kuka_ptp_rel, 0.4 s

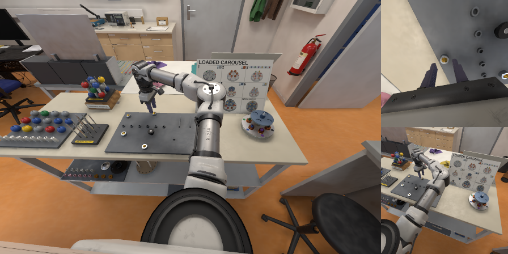R joints 11 99 -94 74 -80 89 -21, 793 270 63, 0 0 -100, -99 11 0, 38. Torso joints 615. Base. Camera 248 7 544, 66 5 -75, 8 -100 0

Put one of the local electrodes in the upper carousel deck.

PTP_REL {A1 -0.23, A2 -0.20, A3 -0.25, A4 -0.17, A5 -0.09, A6 -0.14, A7 0.57}
